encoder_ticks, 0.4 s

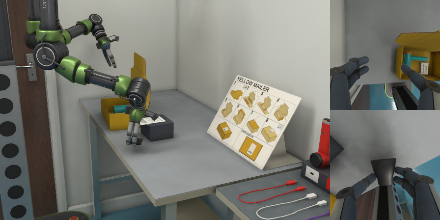R joints 35 -10 86 39 -89 85, 328 -308 849, -15 9 -99, -52 -86 0, 38, tips 0 -28 145, 12 29 147, -12 25 147. L joints 26 -7 112 49 -110 64, 445 276 1036, 33 -11 -94, -15 -99 6, 70, tips 0 44 144, 12 -43 145, -12 -43 145. Torso joints 824. Base. Camera -164 -1618 1429, 41 86 -31, 90 -43 0
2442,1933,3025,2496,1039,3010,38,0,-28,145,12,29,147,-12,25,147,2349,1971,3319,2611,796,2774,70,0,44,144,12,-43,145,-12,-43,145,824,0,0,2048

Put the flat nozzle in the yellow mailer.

2443,1924,3072,2496,1009,3034,22,0,-17,143,12,20,145,-12,16,145,2349,1972,3318,2611,797,2775,70,0,44,144,12,-43,145,-12,-44,145,824,0,0,2048
